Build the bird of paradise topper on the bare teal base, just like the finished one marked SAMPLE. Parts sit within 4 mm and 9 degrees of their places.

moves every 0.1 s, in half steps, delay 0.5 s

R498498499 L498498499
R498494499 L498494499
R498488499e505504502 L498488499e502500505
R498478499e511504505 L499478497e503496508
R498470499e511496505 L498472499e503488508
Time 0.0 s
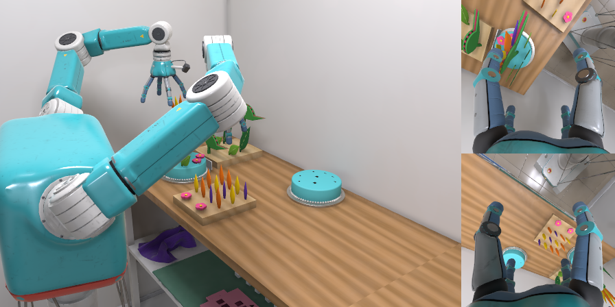C521 R493604543500600501463499593126t500427623i572500623m500572623r428500623e493565472 L445607636500600500536500407126t500573623i573500623m500427623r427500623e374566635

R498462499e506486505 L498464499e501478507
R498454499e504478506 L498456499e502472505
R498448499e501474507 L498448499e505468504
R498446499e499472506 L499448497e505468504
R497454501e500470504 L499452497e503466503
R498458499e501470503 L498458499e501466503
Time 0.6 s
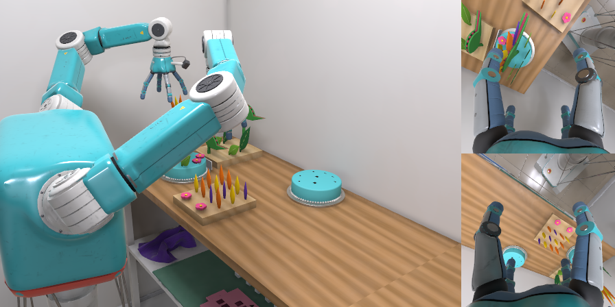C521 R493600543500600501463499593126t500427623i572500623m500572623r428500623e495565473 L445603636500600500536500407126t500573623i573500623m500427623r427500623e375565636

R498458499e501470503 L498458499e501466503
R498460499e501470503 L498460499e501466503
R498458499e501468503 L498458499e501466503
R498458499e501468503 L498458499e501466503
R498456499e501468503 L498456499e503466503
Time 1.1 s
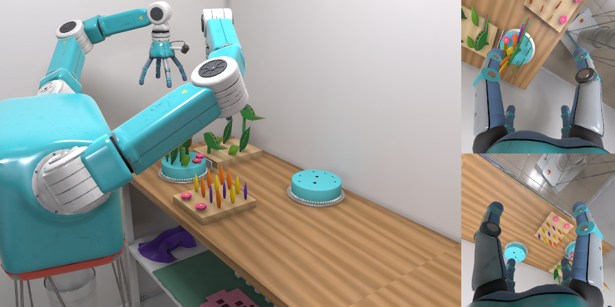C521 R493588543500600501463499593126t500427623i572500623m500572623r428500623e495558475 L445591636500600500536500407126t500573623i573500623m500427623r427500623e376556638

R498456499e501468503 L498458499498500499500e501464503
R498456499e501468503 L500456500e501464503
R498458499e501468503 L498458499e501464503
R498456499e501466503 L498456499e503466503
R498456499e501466503 L498458499e503464503
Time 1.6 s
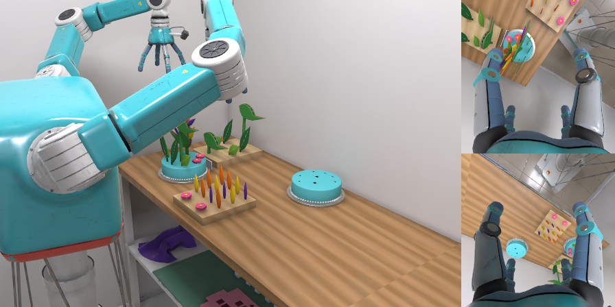C521 R493577543500600501463499593126t500427623i572500623m500572623r428500623e495549475 L445580636500600500536500407126t500573623i573500623m500427623r427500623e376547638

R498456499e501466503 L498458499e503462503
R498456499e501466503 L498456499e501462503
R498452499e501464503 L498452499e504464502
R498454499e501464503 L498454499e504464502
R498458499e501468503 L498458499e503466503
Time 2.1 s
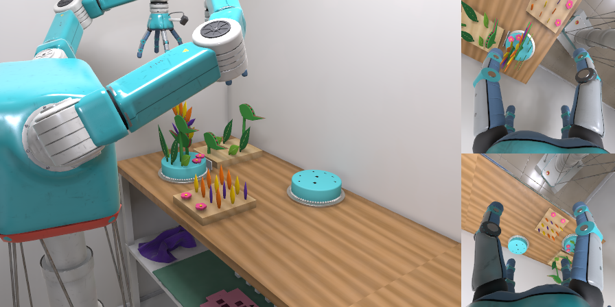C521 R493565543500600501463499593126t500427623i572500623m500572623r428500623e495540476 L445569636501600500537500407126t500573623i573500623m500427623r427500623e377537639

R498458499e501468503 L498458499e503466503
R498456499e501466503 L498456499e503466503
R498456499e501466503 L498456499e503464503
R498456499e500468504 L498456499e503466503
R496458500e500470504 L499460497500502500500e503468503
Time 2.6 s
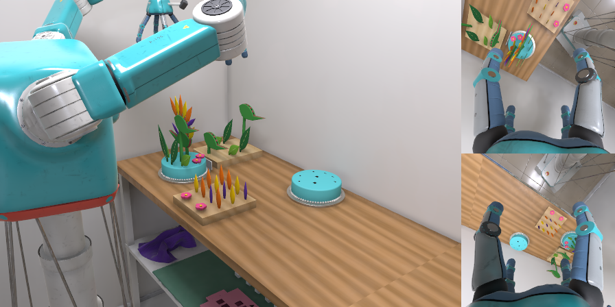C521 R493554543500600501463499593126t500427623i572500623m500572623r428500623e496530477 L445557636501600500537500407126t500573623i573500623m500427623r427500623e377527640

R497466501e504472502 L498466499e502472505
R498474499e504478500 L496474498e500478504
R498484499e503486499 L496484498e501492503
Le504502502
hold
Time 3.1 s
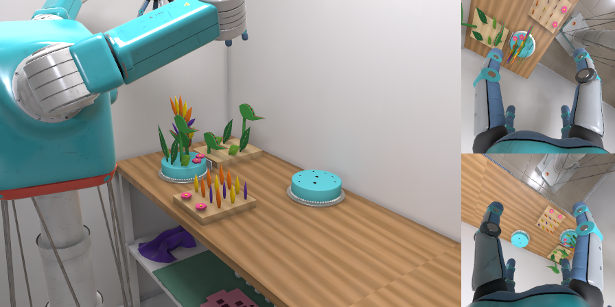C521 R493543543500600501463499593126t500427623i572500623m500572623r428500623e496521478 L445546636501600500537500407126t500573623i573500623m500427623r427500623e378518640

L500496500
hold
hold
B500500498
B500500491
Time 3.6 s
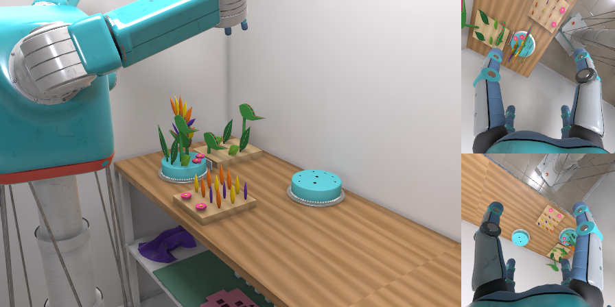C521 R493538544500600501463499593126t500427623i572500623m500572623r428500623e496516478 L445541636501600500536500407126t500573623i573500623m500427623r427500623e379514641

B500500478
R499496497 B499500463
L500496496 B499499451
R500496496 B499497442
B499496433
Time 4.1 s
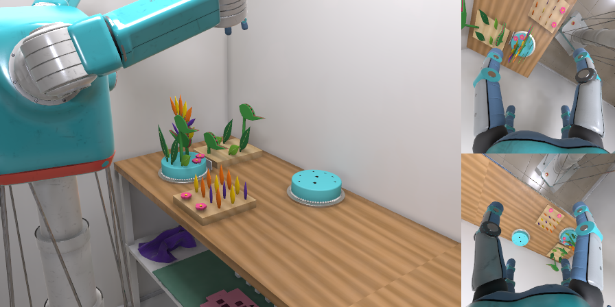C521 R493537544500600501463499593126t500427623i572500623m500572623r428500623e496516478 L445541636501600500536500407126t500573623i573500623m500427623r427500623e379514641

L503498499 B498494427
L501498498 B499492425
R498498499 B499490426
B499487429
B500485433
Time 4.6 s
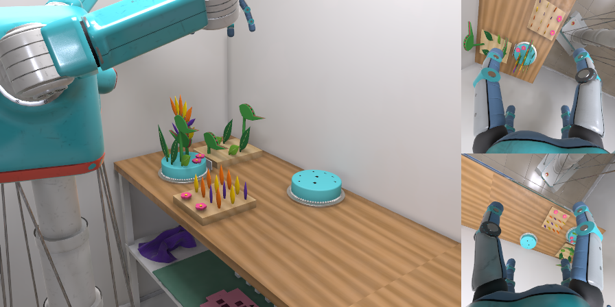C521 R497537531500600501476499597126t500427623i572500623m500572623r428500623e492516466 L462540630501600500523500403126t500573623i573500623m500427623r427500623e398514644

B501483440
B501481455
B501479469
L496498505 B501478482
R496496505
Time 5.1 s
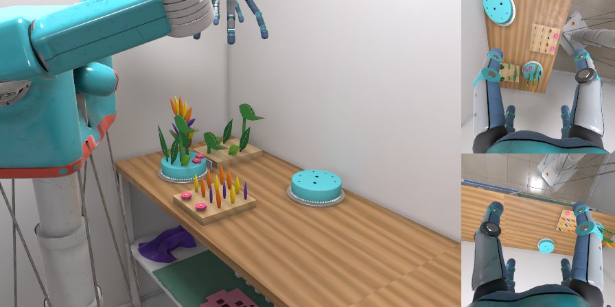C521 R501537507500600501502499600126t500427623i572500623m500572623r428500623e479516445 L493540611501600500497500400126t500573623i573500623m500427623r427500623e434514642

L492496503
hold
hold
hold
hold
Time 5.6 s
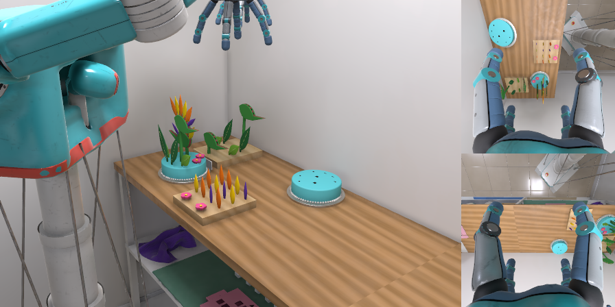C521 R502537492500600501518499598126t500427623i572500623m500572623r428500623e470516435 L510541596500600500481500402126t500573623i573500623m500427623r427500623e456514636

hold
hold
B500500499
B501500493
B502500484
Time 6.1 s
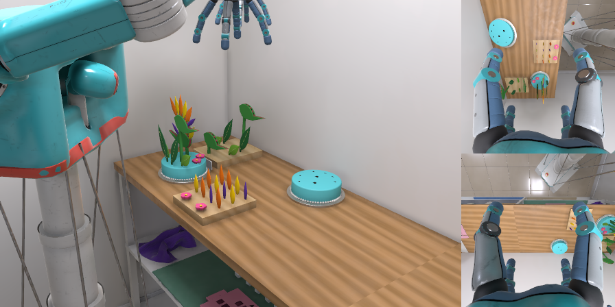C521 R502537492500600501518499598126t500427623i572500623m500572623r428500623e470516435 L510541596501600500481500402126t500573623i573500623m500427623r427500623e456514636

B503500474
B504499466
L499498497 B505498458
R501498498 B506496452
R502500496 B507495445
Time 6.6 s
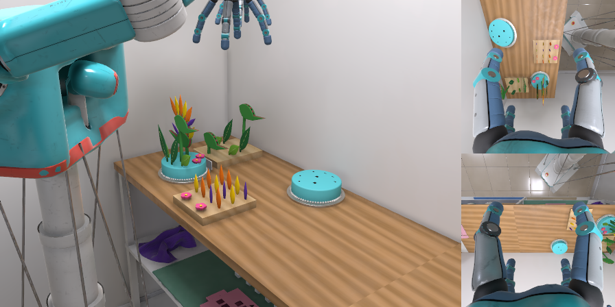C521 R501537492500600501519499598126t500427623i572500623m500572623r428500623e470516435 L510541596501600500480500402126t500573623i573500623m500427623r427500623e457514635

B507494439
B507492437
B508489434
L501498498 B509487433
R500498496 B509484432
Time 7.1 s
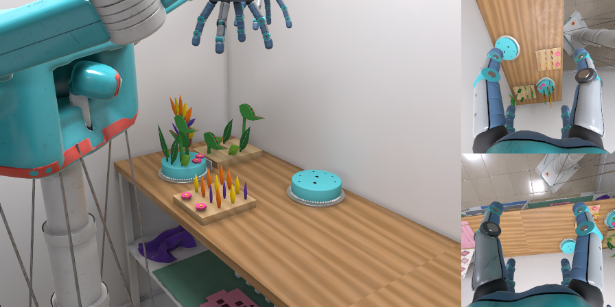C521 R501537478500600500532499595126t500427623i572500623m500572623r428500623e462516426 L525541579501600500467500406126t500573623i573500623m500427623r427500623e478514626

R500498496 B508482434
B508479438
L497496503 B508476443
B507473446
B506471448
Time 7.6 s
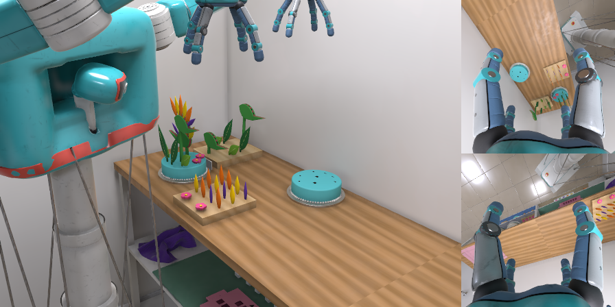C521 R496537451501600500557499582126t500427623i572500623m500572623r428500623e444516411 L547541542501600499442500419126t500573623i573500623m500427623r427500623e515514600

B506469452
B505466457
B504463464
B504461472
B505459479
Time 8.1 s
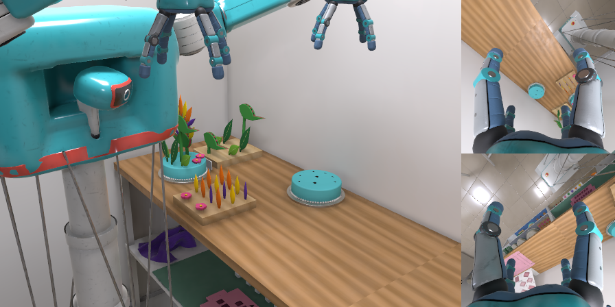C521 R483537423501600500579499561126t500427623i572500623m500572623r428500623e421516402 L559541495500600499420500440126t500573623i573500623m500427623r427500623e546514560

L500498504 B505458484
B504457488
B504456488
hold
hold
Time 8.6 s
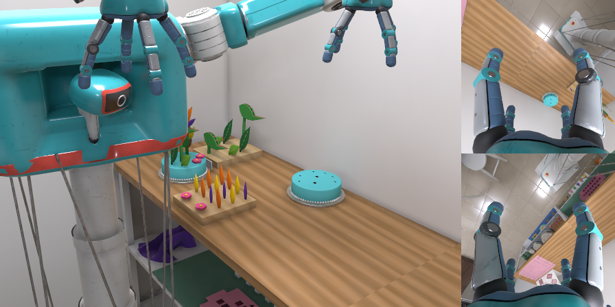C521 R469537407501600500591499542126t500427623i572500623m500572623r428500623e404516400 L559541460500600500409500459126t500573623i573500623m500427623r427500623e561514526

L501498498
hold
R499496506
hold
hold
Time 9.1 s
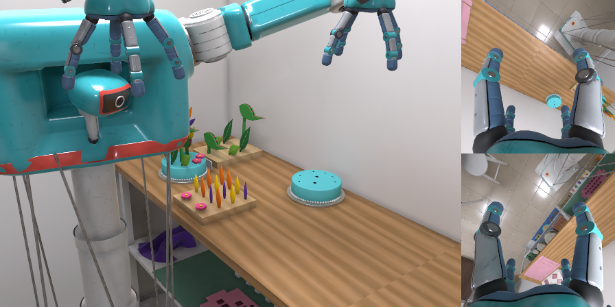C521 R465537405501600500593499538126t500427623i572500623m500572623r428500623e400516400 L557540454500600499407500463126t500573623i573500623m500427623r427500623e563514520

hold
hold
hold
B499500500
B495500502
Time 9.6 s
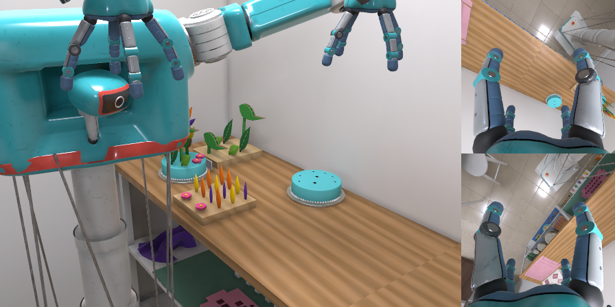C521 R465537405501600500593499537126t500427623i572500623m500572623r428500623e400516400 L557540453500600499407500463126t500573623i573500623m500427623r427500623e563514519

B489499509
B482499516
B471501500
B461502503
B453502509
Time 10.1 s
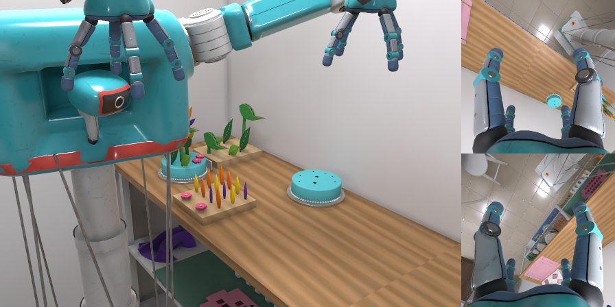C521 R465538404500600500593499537126t500427623i572500623m500572623r428500623e399516402 L558541452500600499407500464126t500573623i573500623m500427623r427500623e563514519

B446502515
B440502520
B435501524
L498496504 B432501527
B431502527
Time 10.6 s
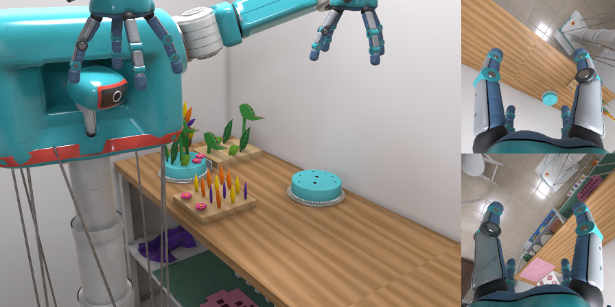C521 R463538418500600500591499541126t500427623i572500623m500572623r428500623e397516413 L553541470500600500408500460126t500573623i573500623m500427623r427500623e556514538

R498496504 B432502528
L499498502 B434502532
B438502533
B442502533
B448502534
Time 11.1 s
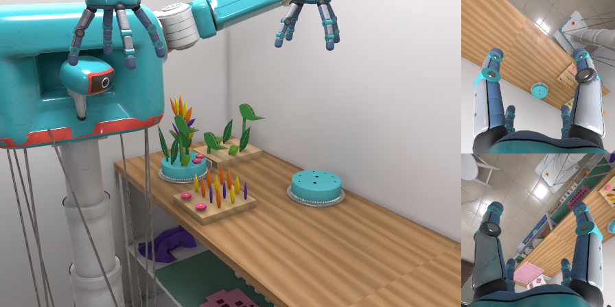C521 R452537451500600500589499545126t500427623i572500623m500572623r428500623e388516442 L540541508500600499411500455126t500573623i573500623m500427623r427500623e539514575

B456502534
B465502532
B473502529
B483502526
B493502520
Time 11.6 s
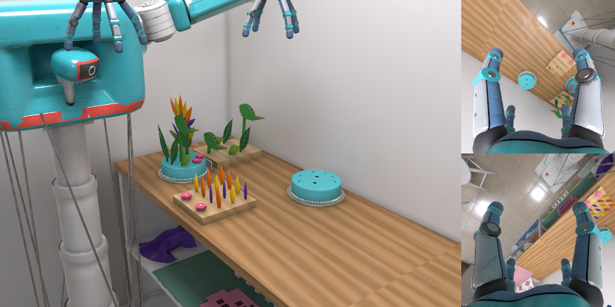C521 R440537484501600500587499550126t500427623i572500623m500572623r428500623e376516471 L525541545500600499413500451126t500573623i573500623m500427623r427500623e520514612

hold
R502500495 L502500495
hold
hold
hold
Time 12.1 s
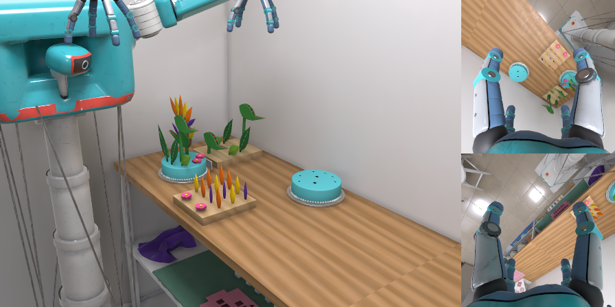C521 R435537503501600500584499554126t500427623i572500623m500572623r428500623e372516486 L516540568501600499416500446126t500573623i573500623m500427623r427500623e509514634

hold
hold
hold
hold
B500500500
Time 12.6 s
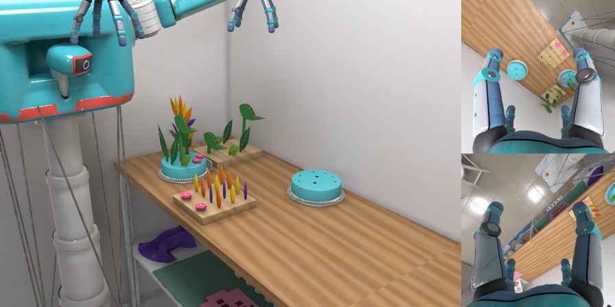C521 R437537503501600500583499556126t500427623i572500623m500572623r428500623e374516486 L517541570500600500417500444126t500573623i573500623m500427623r427500623e507514637

L499502502
L502514496503496499500
L503530493506490496500
L502546490507486494500
L502562490508484493500e511526490
